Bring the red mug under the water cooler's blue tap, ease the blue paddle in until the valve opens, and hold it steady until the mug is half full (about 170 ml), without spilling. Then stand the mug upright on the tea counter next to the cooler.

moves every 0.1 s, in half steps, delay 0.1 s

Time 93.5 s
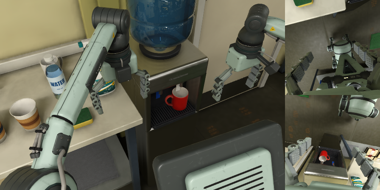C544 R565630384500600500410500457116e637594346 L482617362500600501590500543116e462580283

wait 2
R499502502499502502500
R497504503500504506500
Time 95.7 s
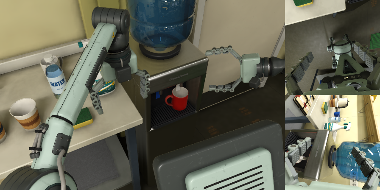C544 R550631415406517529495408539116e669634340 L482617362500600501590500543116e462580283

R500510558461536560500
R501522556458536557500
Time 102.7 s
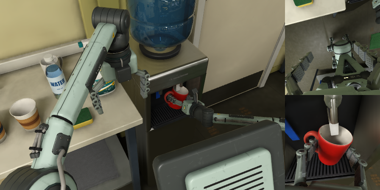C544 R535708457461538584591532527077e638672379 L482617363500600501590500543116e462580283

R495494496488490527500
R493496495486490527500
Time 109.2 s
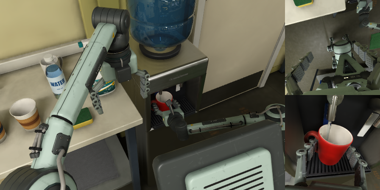C544 R517709447477534591597500524077e614669389 L482617363500600501590500543116e461580283

hold
hold
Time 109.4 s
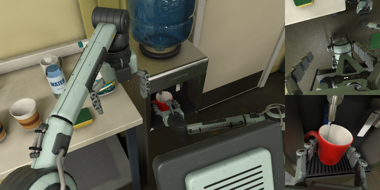C544 R517709447477534591597500524077e614669389 L482617363500600501590500543116e461580283

hold
hold
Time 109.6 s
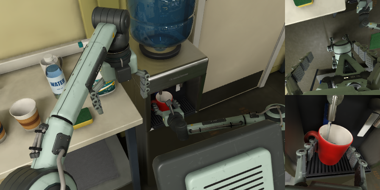C544 R517709447477534591597500524077e614669389 L482617363500600501590500543116e461580283

hold
hold
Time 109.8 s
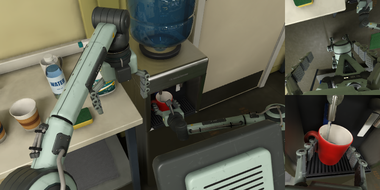C544 R517709447477534591597500524077e614669389 L482617363500600501590500543116e461580283

hold
hold
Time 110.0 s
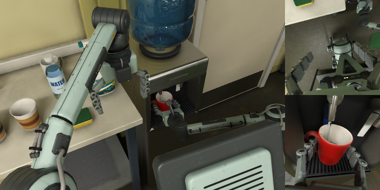C544 R517709447477534591597500524077e614669389 L482617363500600501590500543116e461580283

hold
hold
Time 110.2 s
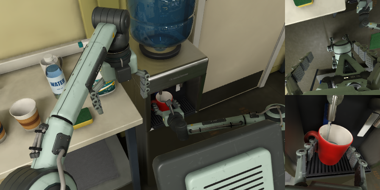C544 R517709447477534591597500524077e614669389 L482617363500600501590500543116e461580283

hold
hold
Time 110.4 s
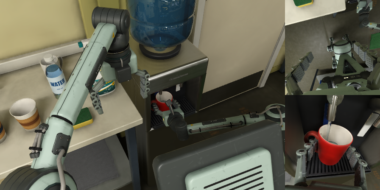C544 R517709447477534591597500524077e614669389 L482617363500600501590500543116e461580283

hold
hold
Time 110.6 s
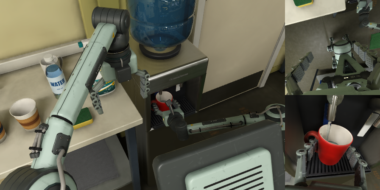C544 R517709447477534591597500524077e614669389 L482617363500600501590500543116e461580283

hold
hold
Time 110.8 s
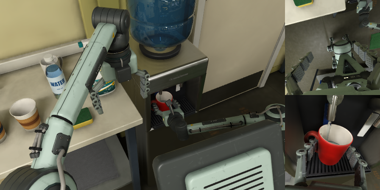C544 R517709447477534591597500524077e614669389 L482617363500600501590500543116e461580283

hold
hold
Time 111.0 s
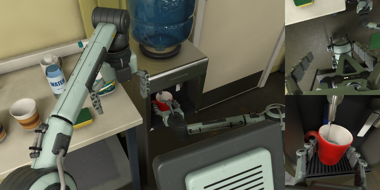C544 R517709447477534591597500524077e614669389 L482617363500600501590500543116e461580283

hold
hold
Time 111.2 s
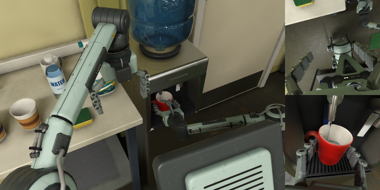C544 R517709447477534591597500524077e614669389 L482617363500600501590500543116e461580283

hold
hold
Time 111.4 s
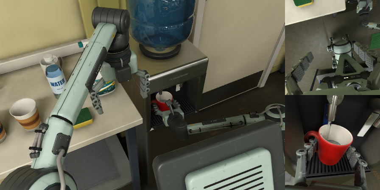C544 R517709447477534591597500524077e614669389 L482617363500600501590500543116e461580283

hold
hold
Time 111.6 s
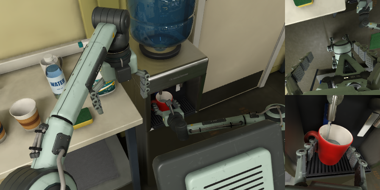C544 R517709447477534591597500524077e614669389 L482617363500600501590500543116e461580283

hold
hold
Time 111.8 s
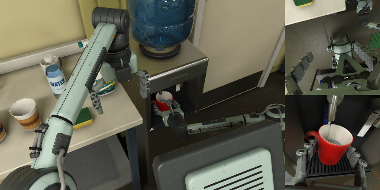C544 R517709447477534591597500524077e614669389 L482617363500600501590500543116e461580283

hold
hold
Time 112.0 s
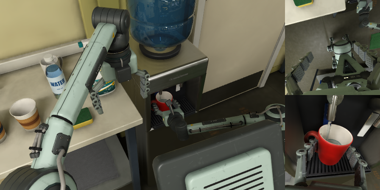C544 R517709447477534591597500524077e614669389 L482617363500600501590500543116e461580283

hold
hold
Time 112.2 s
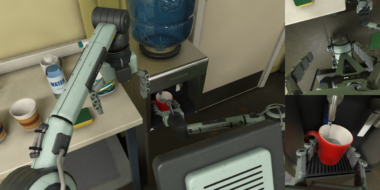C544 R517709447477534591597500524077e614669389 L482617363500600501590500543116e461580283

hold
hold
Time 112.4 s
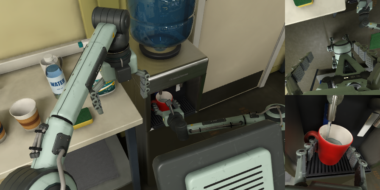C544 R517709447477534591597500524077e614669389 L482617363500600501590500543116e461580283

hold
hold
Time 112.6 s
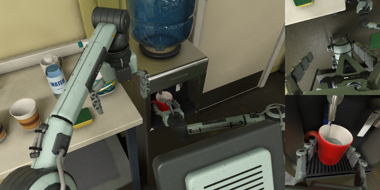C544 R517709447477534591597500524077e614669389 L482617363500600501590500543116e461580283

hold
hold
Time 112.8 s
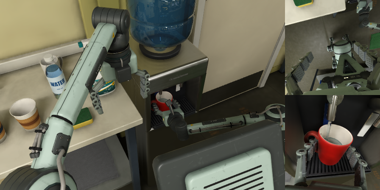C544 R517709447477534591597500524077e614669389 L482617363500600501590500543116e461580283

hold
hold
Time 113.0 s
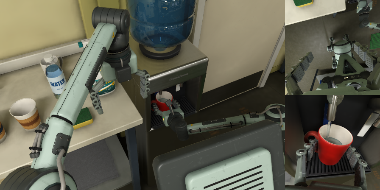C544 R517709447477534591597500524077e614669389 L482617363500600501590500543116e461580283

hold
hold
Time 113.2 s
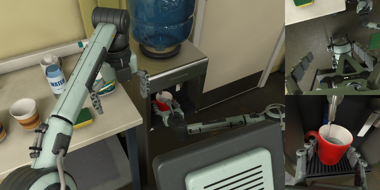C544 R517709447477534591597500524077e614669389 L482617363500600501590500543116e461580283

hold
R501498498
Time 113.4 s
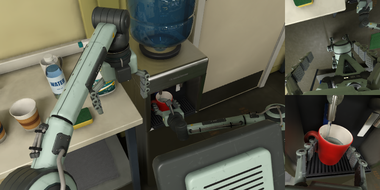C544 R517709447477534591597500524077e614669389 L482617363500600501590500543116e461580283

R502498494
R503498491
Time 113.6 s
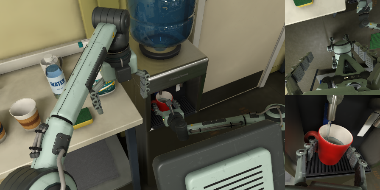C544 R518709446477534591597500524077e614669389 L482617363500600501590500543116e461580283

R507496488
R507496486
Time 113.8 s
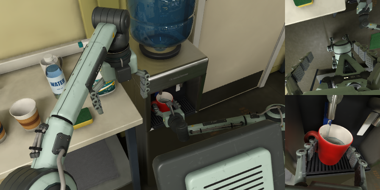C544 R518709446477534591597500524077e615669389 L482617363500600501590500543116e461580283

R508498484
R508498484
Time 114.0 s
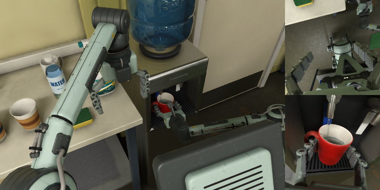C544 R519709443477534591597500524077e616669389 L482617363500600501590500543116e461580283

R507498486
R506496485
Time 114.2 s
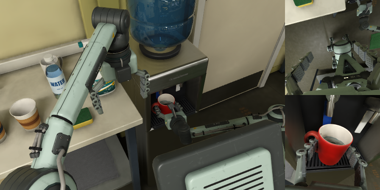C544 R520709442477534591597500524077e617669389 L482617363500600501590500543116e461580283

R509496482
R513494477500500500500
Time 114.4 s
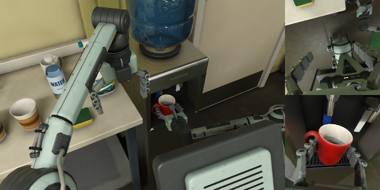C544 R520708441477534591597500524077e617669388 L482617363500600501590500543116e461580283

R517490470
R518486464500498500500
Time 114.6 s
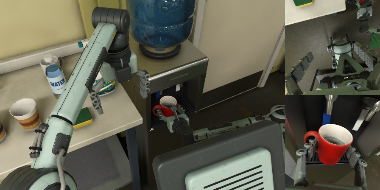C544 R522708438477534591597500524077e619669388 L482617363500600501590500543116e461580283

R519476454
R516466444500496500500
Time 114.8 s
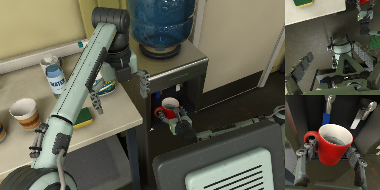C544 R524706433476535591597500525077e621669387 L482617363500600501590500543116e461580283

R510450433500494500500
R503436429500492500500e509474499
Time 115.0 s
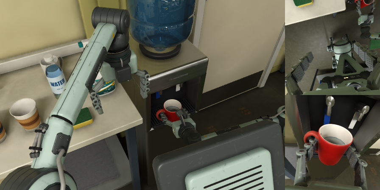C544 R526702427475535590596500527077e624668386 L482617363500600501590500543116e461580283

R490426430500486500500e502466501
R479420435502484501500e494462504
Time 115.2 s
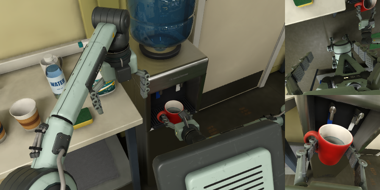C544 R526695418471535589595500531077e625665386 L482617363500600501590500543116e461580283

R468416443502482501500e485458507
R454414451502480501500
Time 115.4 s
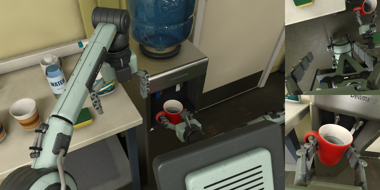C544 R523687412465535587593500537077e625661387 L482617363500600501590500543116e462580283

R441416463502478501500
R432420471502478501500
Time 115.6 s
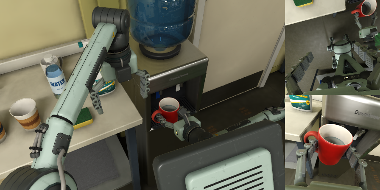C544 R518677407459535584590500544077e622656388 L482617363500600501590500543116e462580283

R422428480500480500500
R412438489499480502500
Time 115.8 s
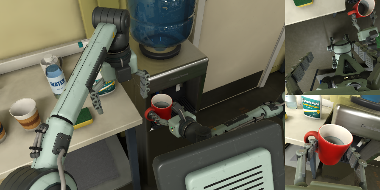C544 R510669404452535581586500551077e618652389 L482617363500600501590500543116e462580283

R407450498501482503500
R404462505502484501500
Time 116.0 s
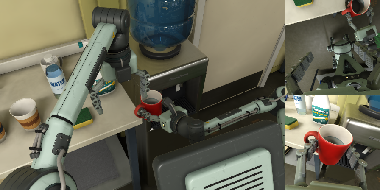C544 R500663403447535577582500557077e612648390 L482617363500600501590500543116e462580283

R401480513502486501500
R404494518501488503500
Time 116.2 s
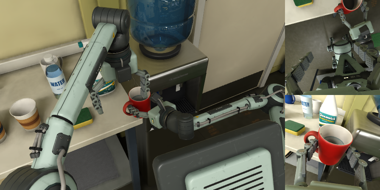C544 R489660404443536574579500561077e604646391 L482617363500600501590500543116e462580283

R418510521501492503500
R433520520
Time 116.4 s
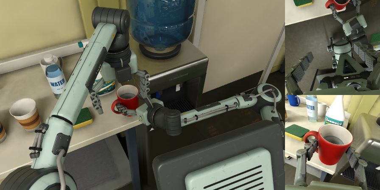C544 R479660406440535572577500564077e596646392 L482617363500600501590500543116e462580283

R451528516502498501500
R466528511
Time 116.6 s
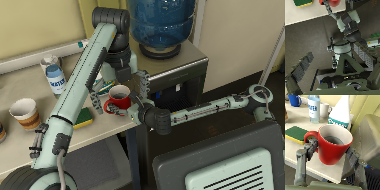C544 R472663409439535571576500565077e590648393 L482617363500600501590500543116e462580283

R483522506
R492516504
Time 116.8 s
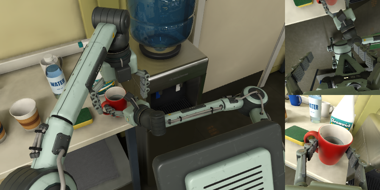C544 R468666410439535571576500565077e587650393 L482617363500600501590500543116e462580283

hold
R500502500
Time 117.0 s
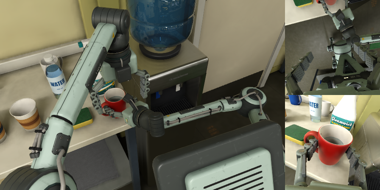C544 R468667410439534571576500565077e586651393 L482617363500600501590500543116e462580283

hold
hold
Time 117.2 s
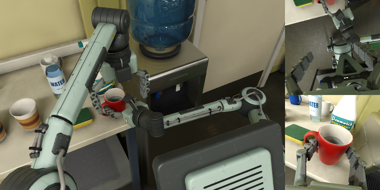C544 R468667410439534571576500565077e586651393 L482617363500600501590500543116e461580283

hold
R500502500
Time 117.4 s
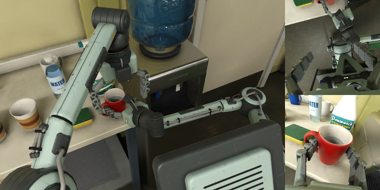C544 R468667410439534571576500565077e586651393 L482617363500600501590500543116e461580283

R500506500
R501510498
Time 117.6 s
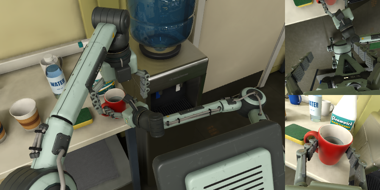C544 R468668410439534571576500565077e586651393 L482617363500600501590500543116e461580283

R501510498
R502508501
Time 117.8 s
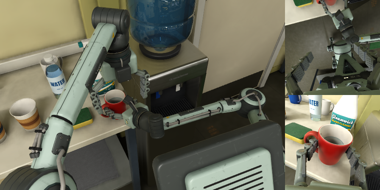C544 R468669410439534571576500565077e586652393 L482617363500600501590500543116e461580283

R502512501
R500498500
